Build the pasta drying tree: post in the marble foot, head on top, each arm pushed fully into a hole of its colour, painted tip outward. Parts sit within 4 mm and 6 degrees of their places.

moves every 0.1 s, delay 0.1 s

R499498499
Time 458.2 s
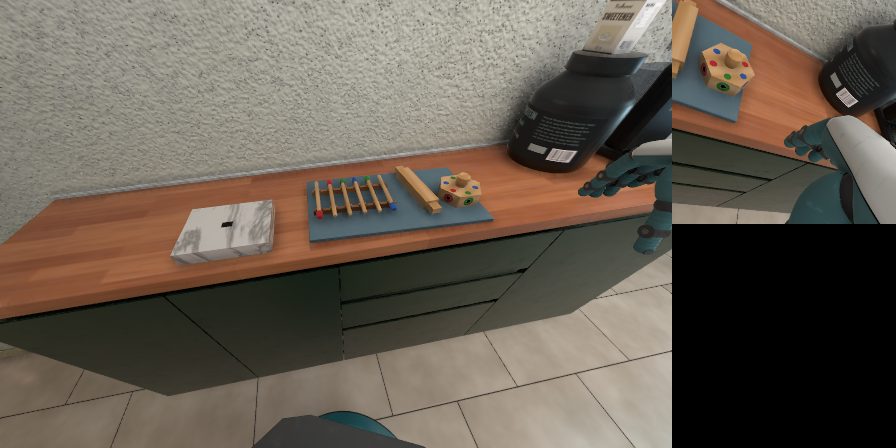C544 R598557310500600500521500598096t515488623i521606624m504606625r487607622l472604602e589485208 E512534

hold
Ri501500500r500489501l500498501
R498498500i502500500m501500500r500458494l502476507
Rm502500500r502436467l506446496
Rm502500500r503448447l507438468
Ri501500500r502475456l504461454
Rl502488462
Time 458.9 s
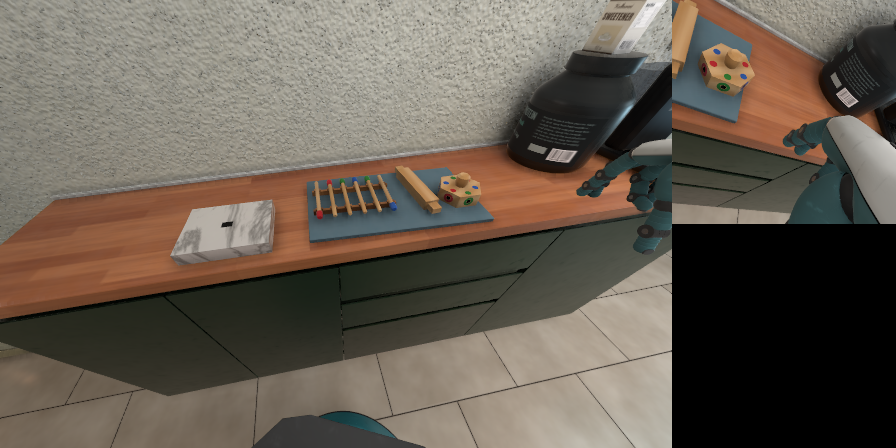C544 R598557310500600500521500598096t515488623i523606624m506606625r489543592l477551599e589485208 E512534

hold
Rr500501495l501500494
R498496499r500500498l500500498
R498492499r500500498e503497498
R499487498r500500498e502491498
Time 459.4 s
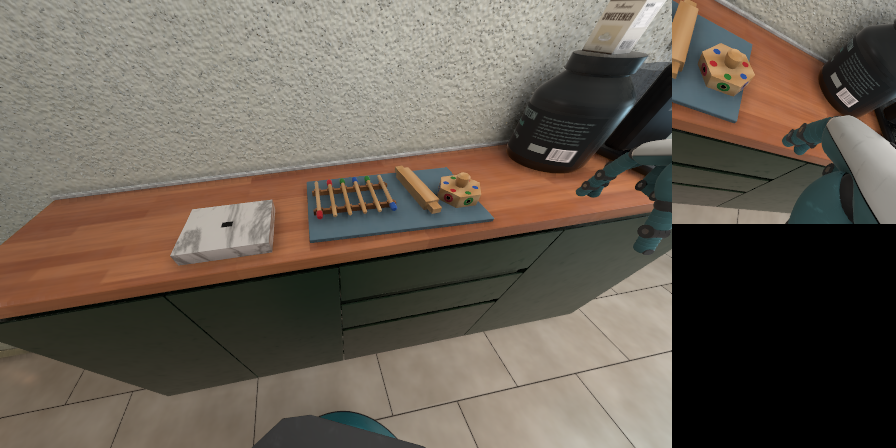C544 R598557310500600500521500598096t515488623i524605624m506606625r490540568l479539560e589485208 E512534

R499481498r500500498e501484499
R498478498501500500500r500501499e500479500
R498469497502500499500r500501499e498475495
R497461494503500499500e495474489
R497457492503500499500e496475485
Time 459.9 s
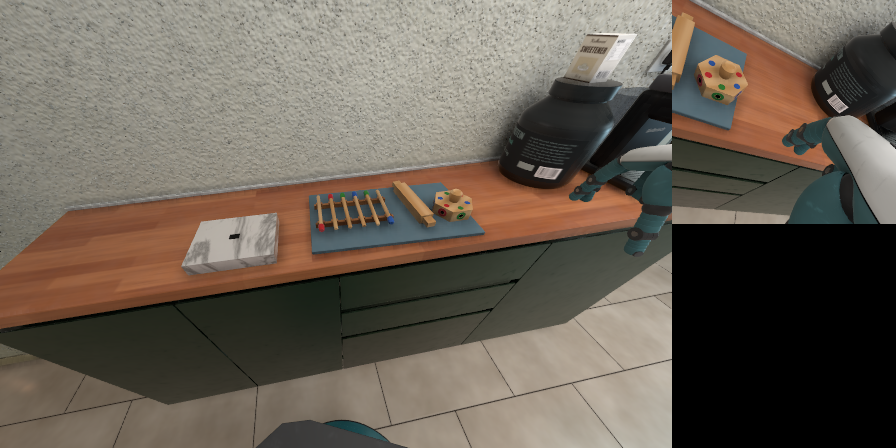C542 R599557314500600501521499598096t515488623i524605624m506606625r490540567l478539560e588485211 E512534

R497458492503500499500e499476485
R497464493503500499500e501477488
R497466495e502479489
R497467495502500500500e502479489
R497465495502500500500e502478489
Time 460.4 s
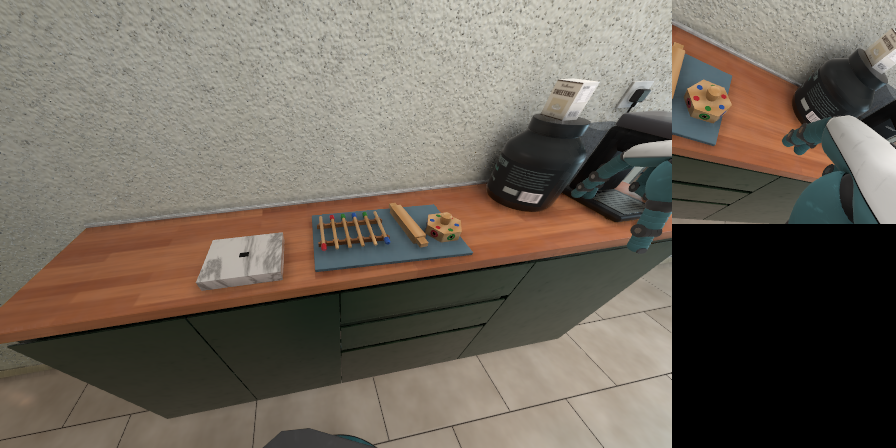C539 R599551316502600507521493598096t515488623i524605624m506606625r490540566l478539560e586485211 E512534

R497466494502500499500e502478489
R497466495502500499500e502478489
R497466495e502478490
R498466496501500500500e502478491
R498467496501500500500e502478491
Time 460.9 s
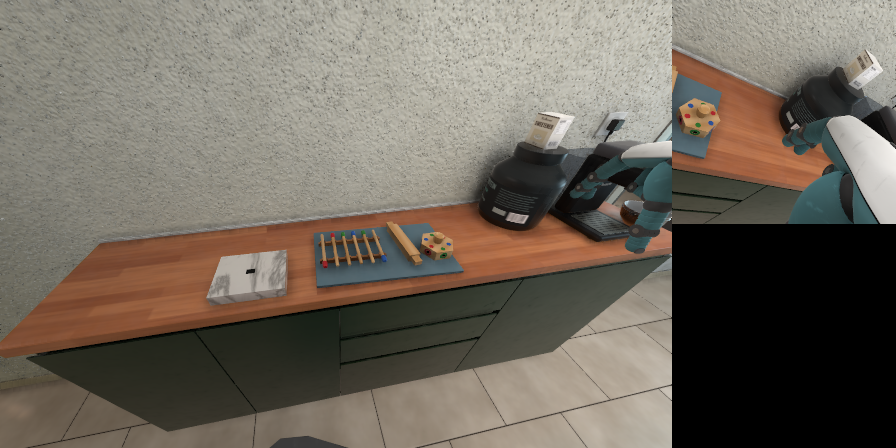C537 R600548318502599511521489597096t515488623i524605624m506606625r490540566l478539560e586486211 E512534

R497468497501500500500e503478492
R497468497501500499500e503478492
R497469497501500499500e503478493
R498469498e503478494
R498469498501500500500e503478494
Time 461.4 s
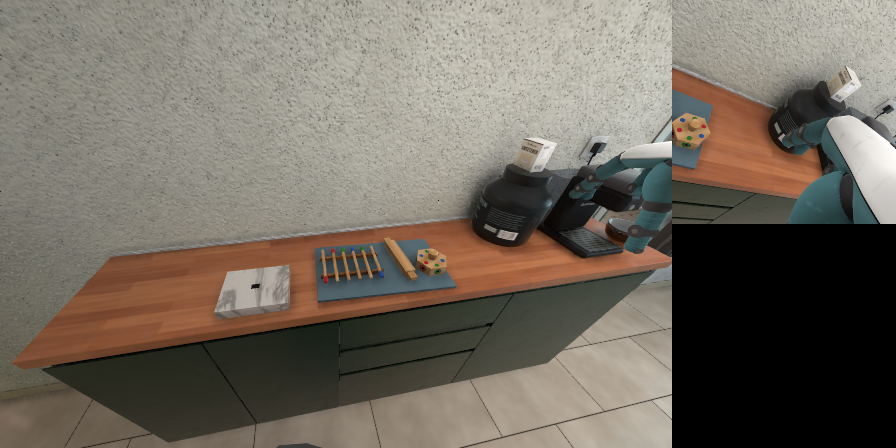C535 R600546320503599513521486597096t515488623i524605624m506606625r490540566l478539560e586486211 E512534

R498470499e503479494
R498472499e504479496
R498473499e504479497
R498475500e504479498
R498479501e509482498
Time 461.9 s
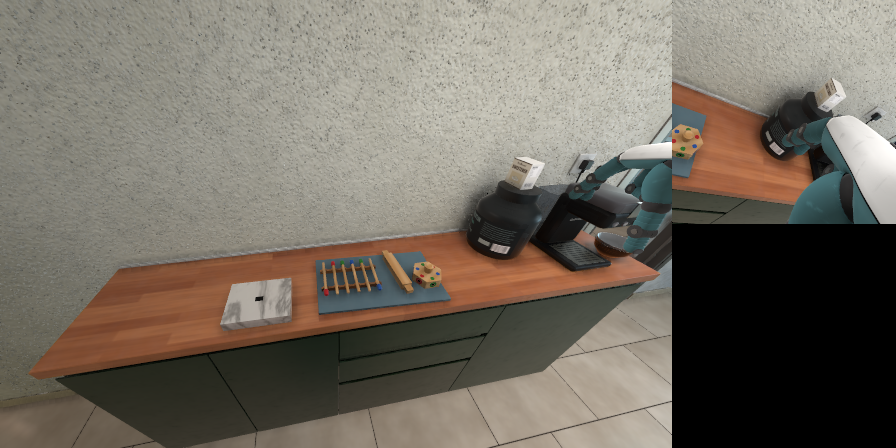C534 R600545321503599514521485597096t515488623i524605624m506606625r490540566l478539560e586487211 E512534

R498485501500500500500e510488498
R498490501e508495498
hold
hold
hold
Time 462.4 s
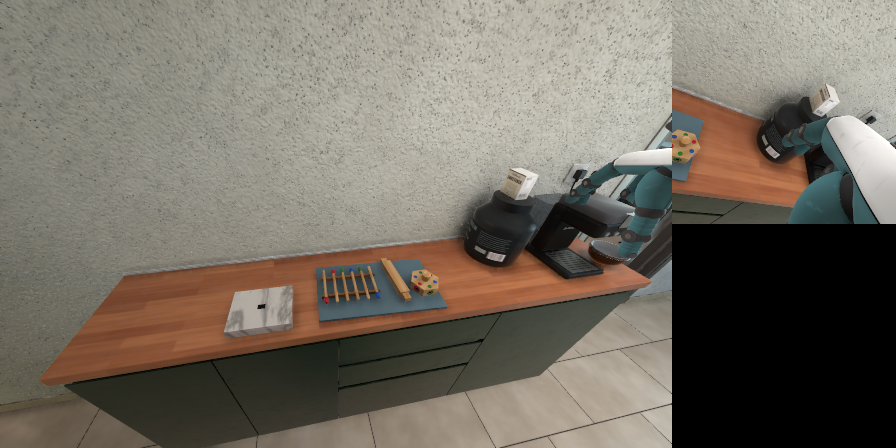C534 R600546321503599515521485597096t515488623i524605624m506606625r490540566l478539560e588488211 E512534

hold
hold
hold
R504500500499502500500t500511501i500485501m500488500
R510504500499504501500
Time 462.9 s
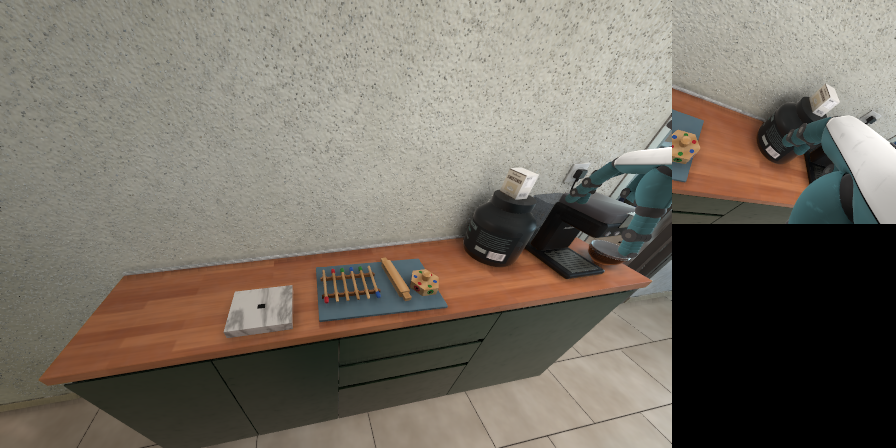C534 R600546321503599515521485597096t515488623i524605624m506606625r490540566l478539560e588488211 E512534

R520511499498508503500t500513501i500487500m500488500
R531518499497512505500t500512500i500490500m500488500
R542524498497518506500t500513500i500489500m500488500
R547529498498522506500t500512500i500495500m500488500
R549533497499524505500t500504500i500496500m500495500
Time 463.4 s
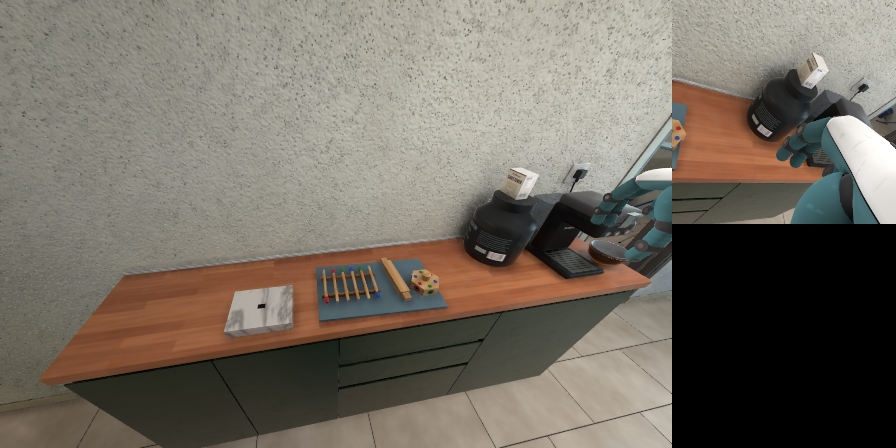C534 R615555320498599511542491590060t515509624i524582626m506585625r490540566l478539560e608506211 E512534

R549535495500526504500t500504500i500497500m500496500
R550537493501527503500t500502500i500498500
R549538492502528503500t500512499i500494500m500494499r500500498l501500498
R547539490502528502500t500504500i500497500m500497500r500499500l501500500
R546540488503527502500t500499500i500501500m501500500r500500501
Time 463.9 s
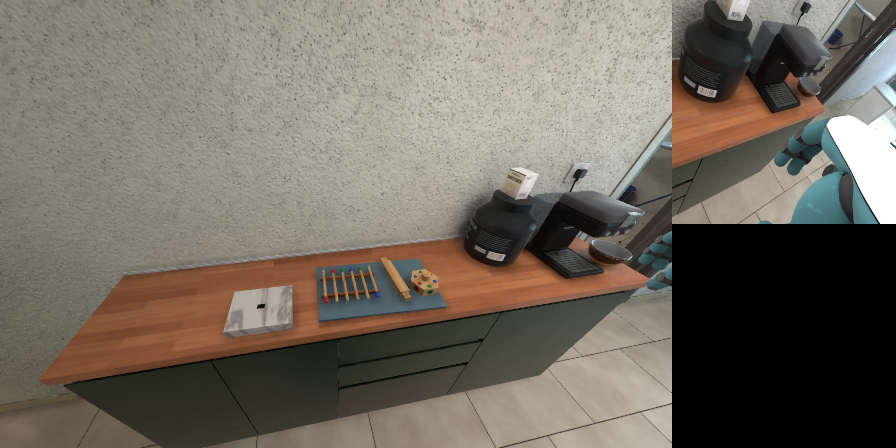C534 R641574317495599514578495562044t515518624i524577626m506578625r490540565l479539559e624538212 E512534

R544541486503527501500i500503500m500502500r500500501l500500501
R543542485504527501500i500502500m500502500
R543543484504527501500e497568509
R541543484505527501500e492562510
R541543482504528501500
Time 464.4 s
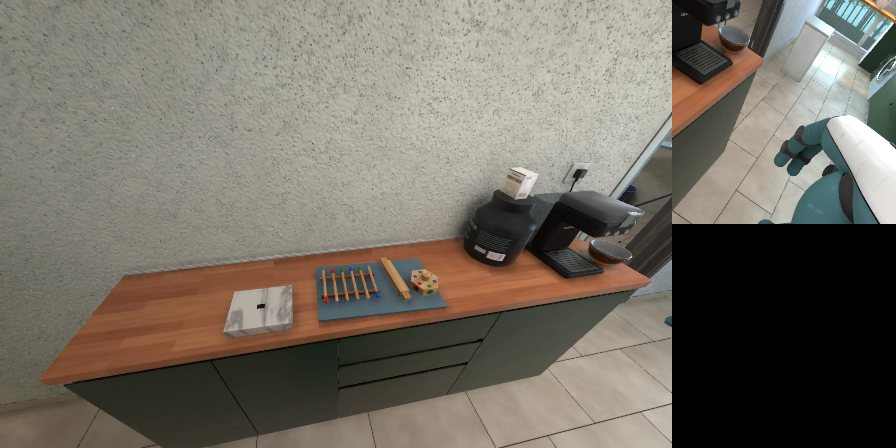C534 R661594310499598521597496524049t515515624i524579626m506579625r490540566l479539560e626568215 E512534

R539542482505529501500
R538540482505529500500
R538540482505529500500
R535538482504528500500
R533537482504527499500
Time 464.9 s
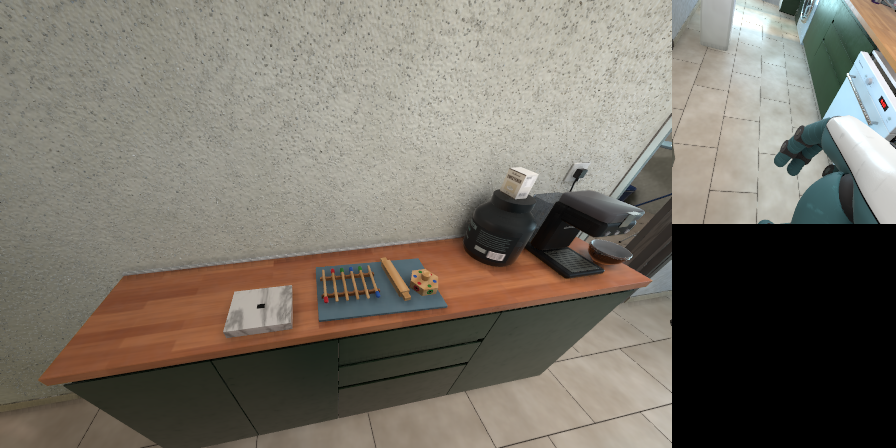C534 R684618301510595528595499470049t515515624i524579626m506579625r490540566l479539560e617597227 E512534

R527533484503524499500
R521528486502521499500
R513519490501515499500
R507511493501509499500
hold
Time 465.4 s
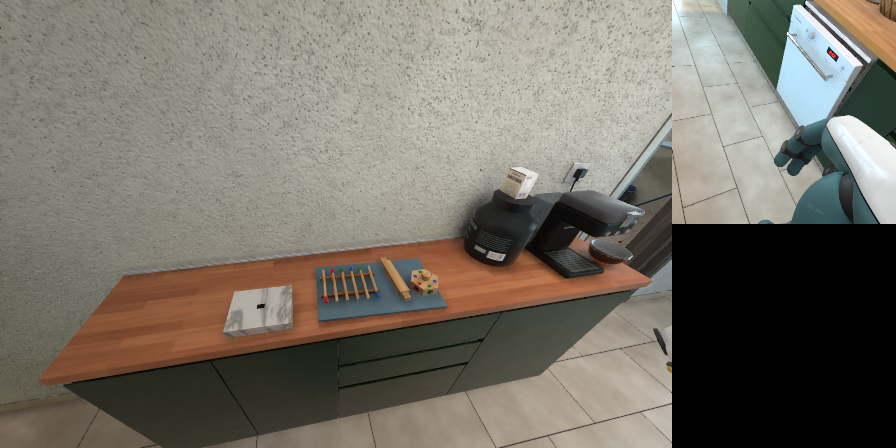C534 R695632294520594527580500440049t515515624i524579626m506579625r490540566l479539560e612604236 E512534

R500499498500501499500
hold
hold
hold
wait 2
R498496499
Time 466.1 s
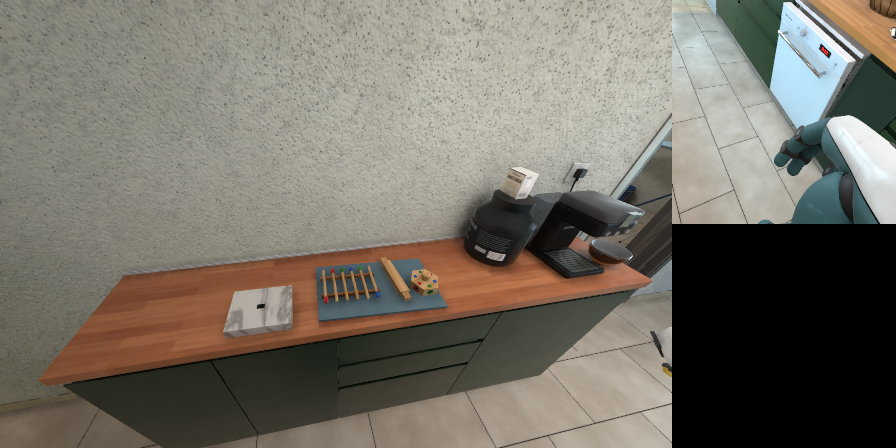C534 R697634293521594526578500437049t515515624i524579626m506579625r490540566l479539560e612604237 E512534

R497495499
hold
R498498499
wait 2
B500500501
B499501506
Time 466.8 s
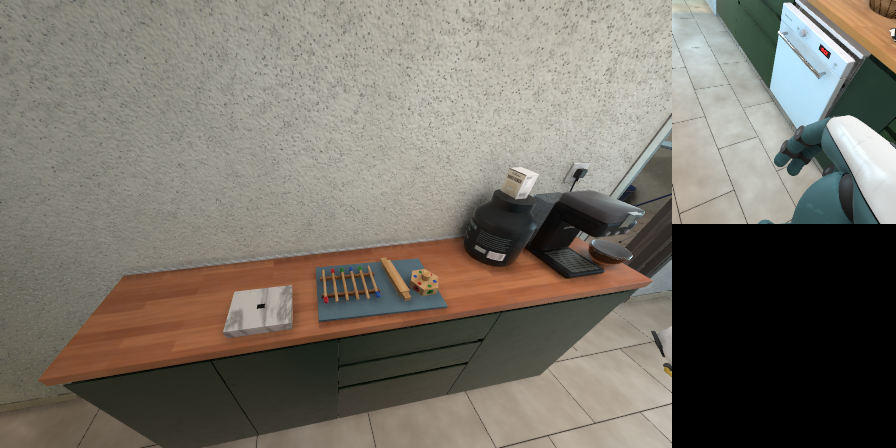C534 R696633293521594526578500437049t515515624i524579626m506579625r490540566l479539560e612604237 E512534

B497502515
B494504526
B492505537
B490507547
B488508556
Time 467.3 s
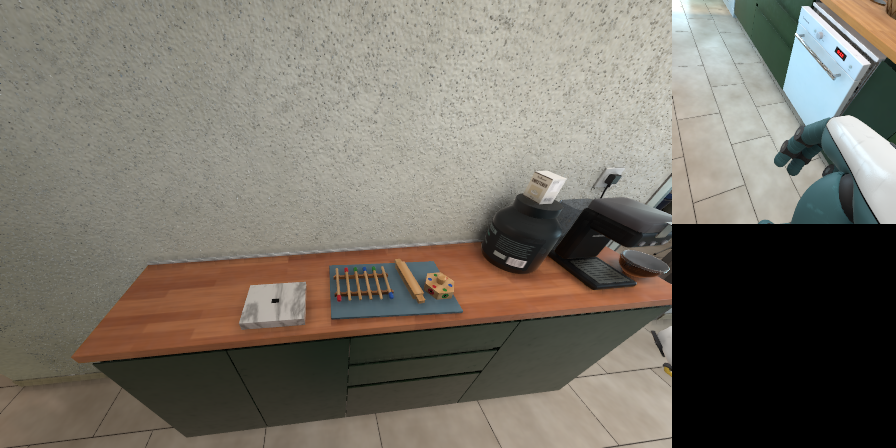C534 R696633293521594526578500437049t515515624i524579626m506579625r490540566l479539560e612604235 E512534

B486509563
B485509570
B484510576
B482511581
B482511583
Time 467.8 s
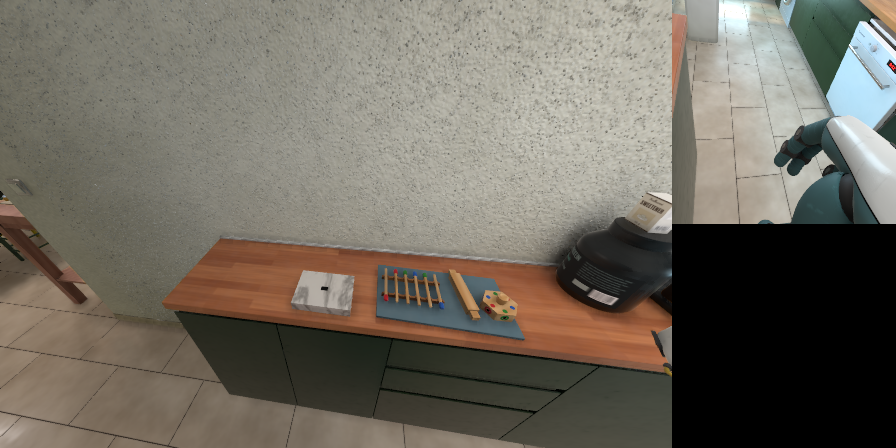C534 R696633293521594526578500437049t515515624i524579626m506579625r490540566l479539560e613604234 E512534

B481511585
B482511584
B482511583
B483511580
B483510576
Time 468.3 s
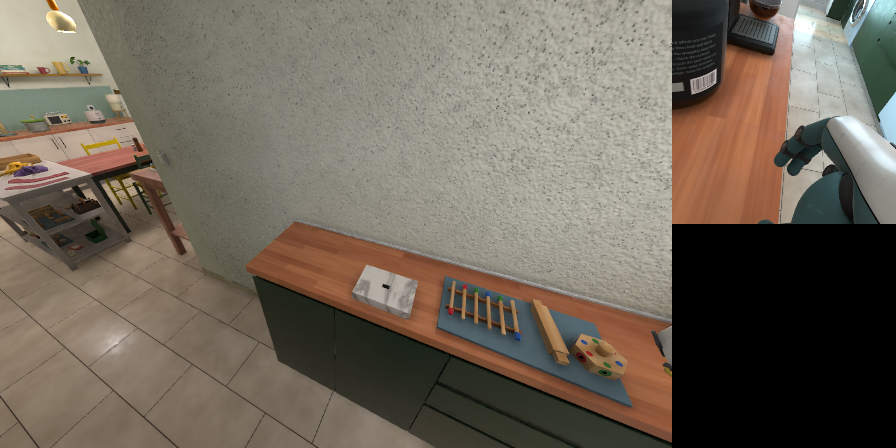C534 R696633293521594526578500437049t515515624i524579626m506579625r490540566l479539560e613604234 E512534

B485510570
B486509565
B488508556
B489506548
B492505537
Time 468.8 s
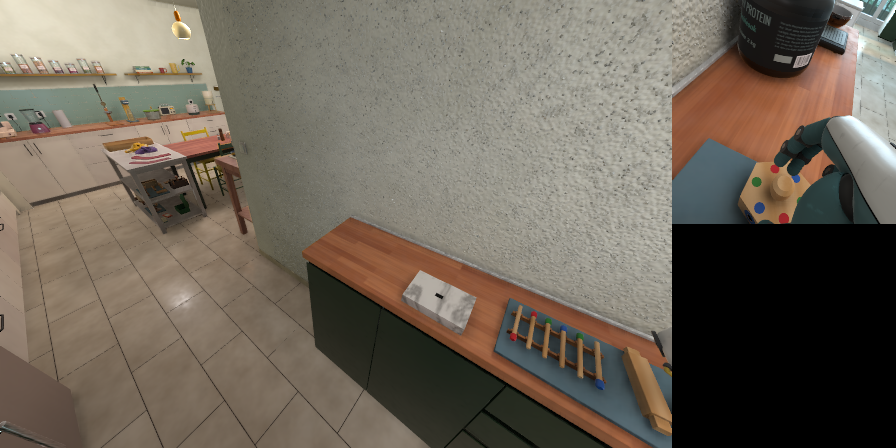C534 R697633293521594526578500437049t515515624i524579626m506579625r490540566l479539560e613604235 E512534

B494504527
B497502516
hold
hold
hold
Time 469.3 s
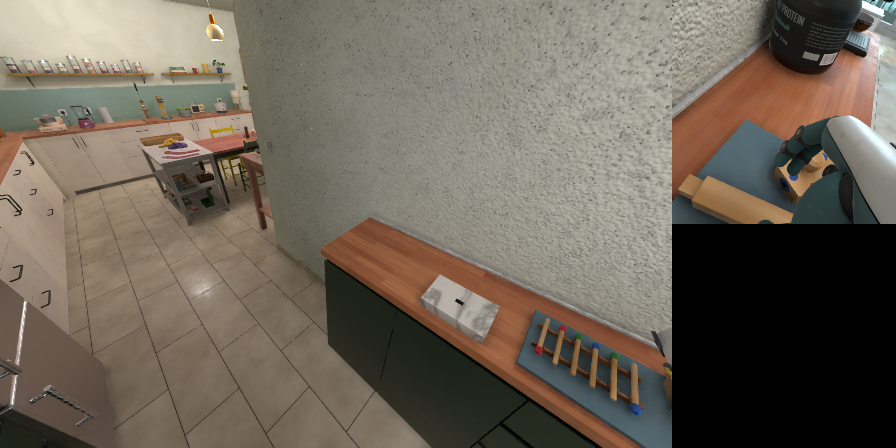C534 R697633293521594526578500437049t515515624i524579626m506579625r490540566l479539560e612604237 E512534

hold
hold
E496500
E478502
E448506
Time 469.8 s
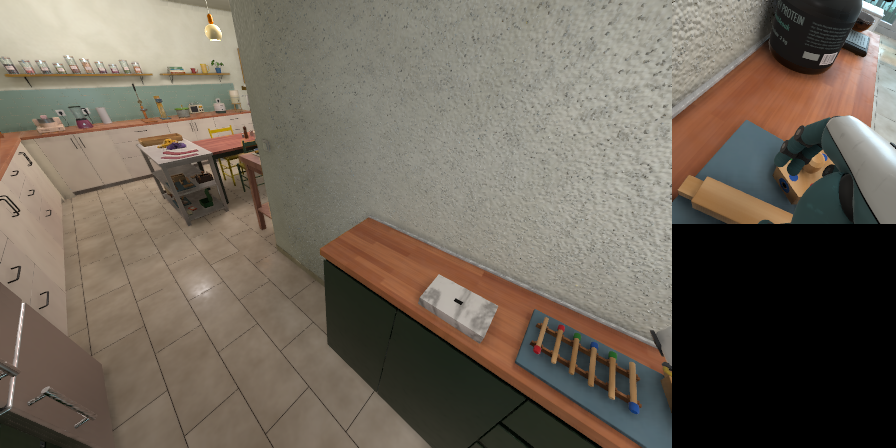C534 R696633294521594526578500438049t515515624i524579626m506579625r490540566l479539560e612604237 E512534

E413510
E382513
E363514
E358515
E368514
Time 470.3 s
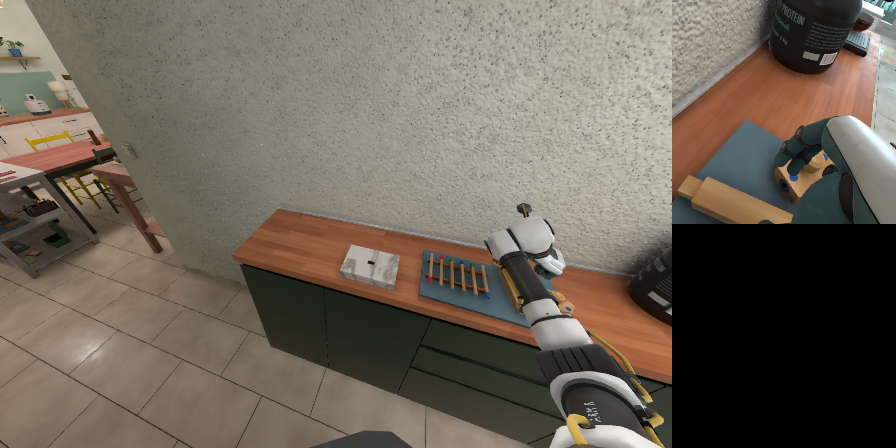C537 R639632381506594533599500484049t515515624i524579626m506579625r490540566l479539560e594603291 E483537

E392511
E428508
hold
hold
hold
